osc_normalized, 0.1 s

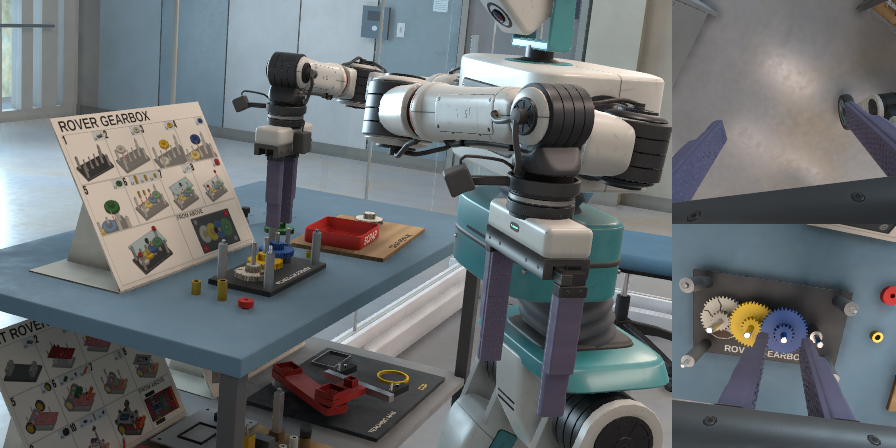R 383 -295 953, 0 0 -100, -64 -77 0, 34. L 314 517 994, 0 0 -100, 0 -100 0, 128. Base. Camera 756 1340 1351, -27 -93 -23, -96 26 8

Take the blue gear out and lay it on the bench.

[0.007, -0.003, -0.038, 0.000, 0.000, 0.000, 0.46, 0.000, 0.000, 0.000, 0.000, 0.000, 0.000, -1.00, 0.000, 0.000, 0.000]
